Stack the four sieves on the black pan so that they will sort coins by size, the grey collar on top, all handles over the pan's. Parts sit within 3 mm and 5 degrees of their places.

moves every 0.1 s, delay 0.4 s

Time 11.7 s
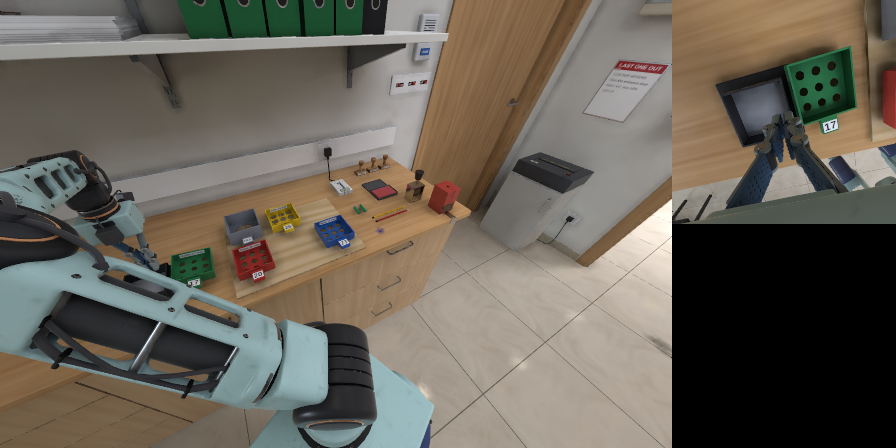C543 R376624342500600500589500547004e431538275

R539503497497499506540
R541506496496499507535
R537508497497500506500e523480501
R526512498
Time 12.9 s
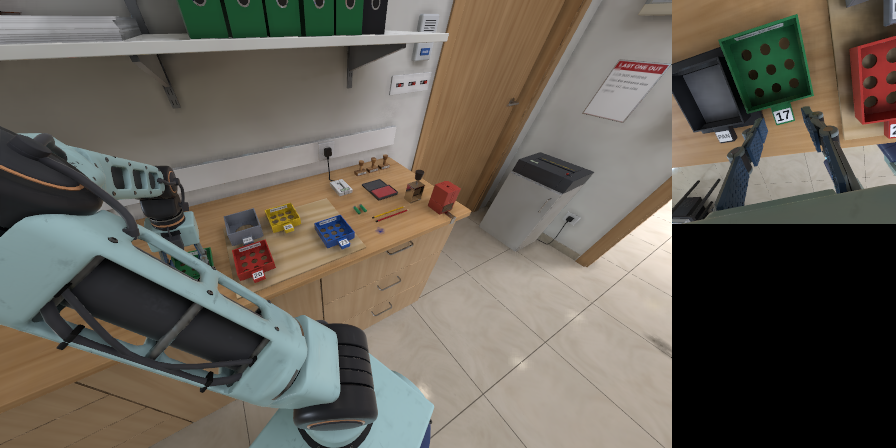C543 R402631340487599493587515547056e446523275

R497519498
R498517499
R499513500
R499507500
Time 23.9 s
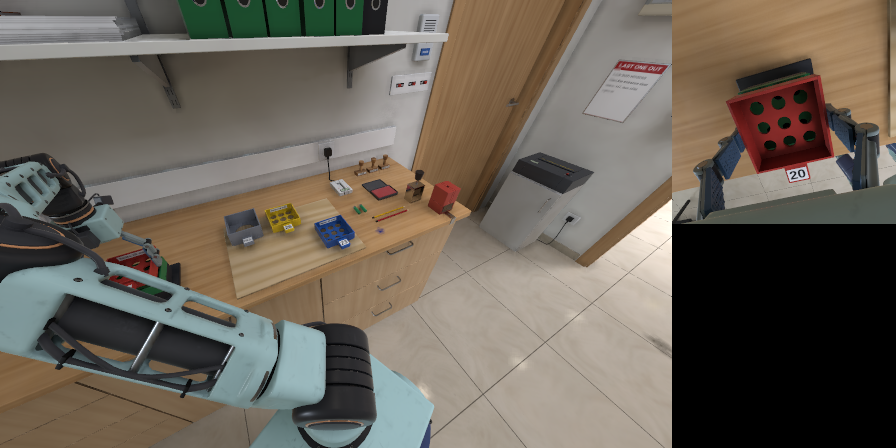C543 R366624338500600500589499546109e428542276

R500503500
R500505500
R500506500
R500507500
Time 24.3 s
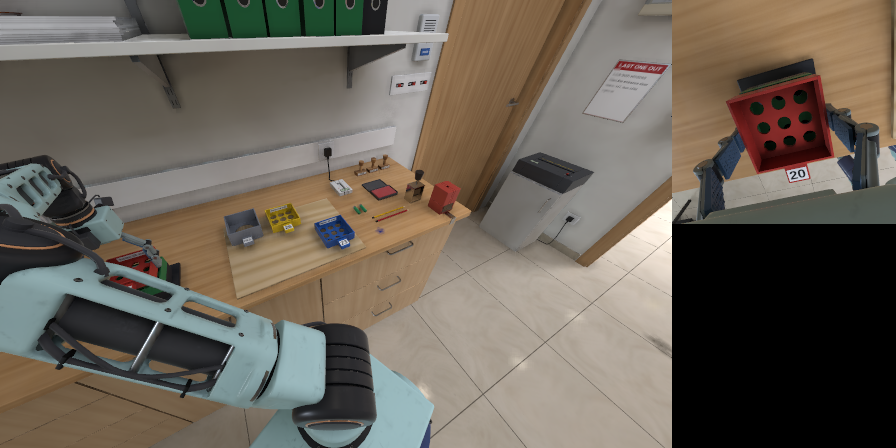C543 R366624338500600500589500546109e428542276

R500507500e497505497
hold
hold
hold
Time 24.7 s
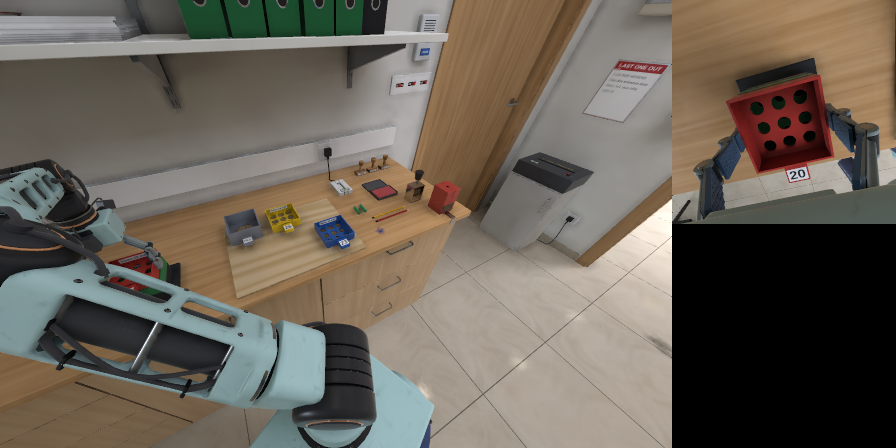C543 R366626338500600500589500546109e427543276

R500501500500500500516
hold
hold
hold
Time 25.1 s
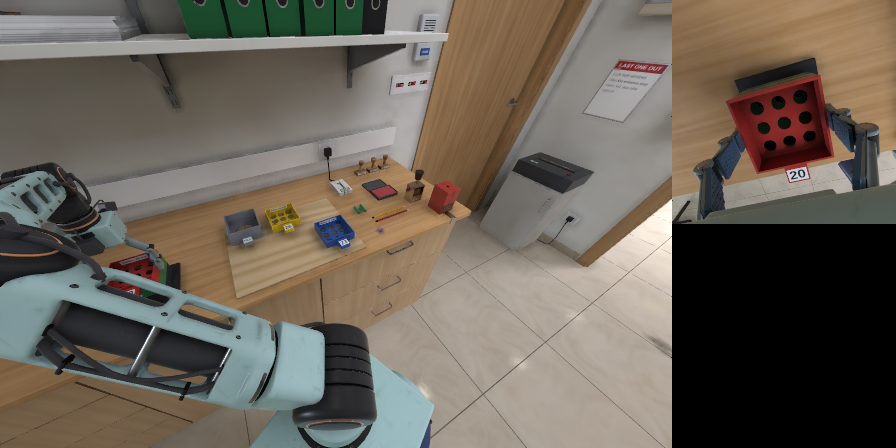C543 R366628338500600500589500546109e426544275

R500498500
R501488501
R504478502
R519475508
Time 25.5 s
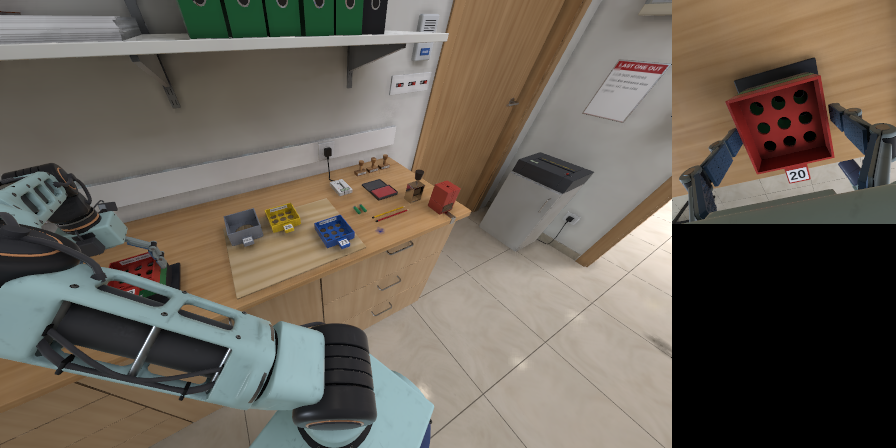C543 R366628338500600500589500546125e426544275

R534478515
R544486519
R549495521e517480500
R551501522
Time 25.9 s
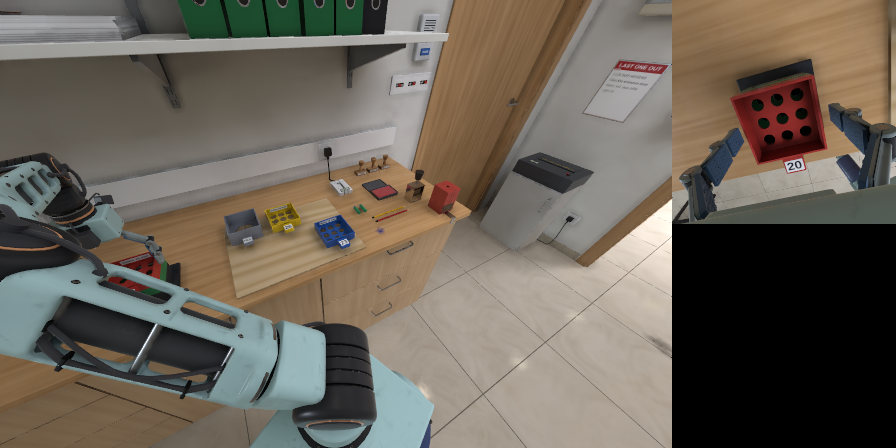C543 R366623338500600500589500546125e428542276

R550504521
R551505523
R550505522
R550505522e512491509
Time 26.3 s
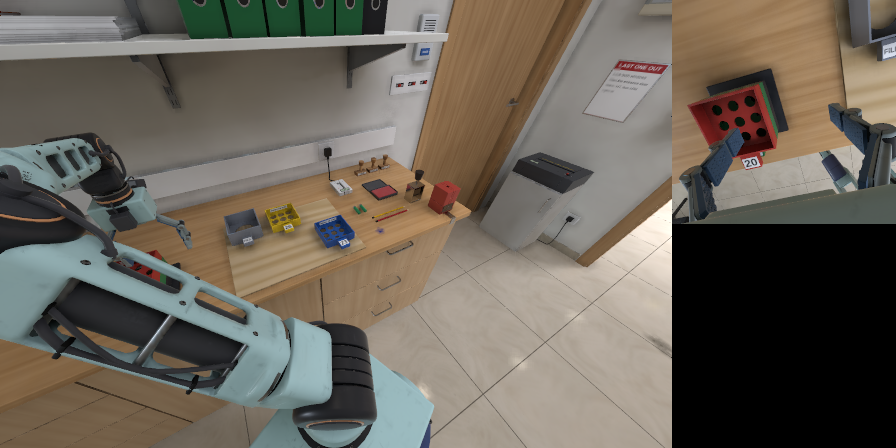C543 R387617347499600500589501546125e436532276

R551505522e511493510
R551505522e512493512
R551505522e512494515
R551506522
